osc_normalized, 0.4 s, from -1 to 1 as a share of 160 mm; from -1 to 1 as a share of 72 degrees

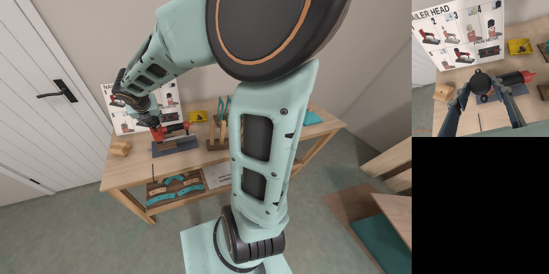R 539 200 221, 57 0 -82, 1 -100 0, 57. Base. Camera -3 111 619, 66 -20 -72, -30 -96 0

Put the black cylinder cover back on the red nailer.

[0.006, 0.001, -0.010, 0.000, 0.000, 0.000, 0.34, 0.000, 0.000, 0.000]
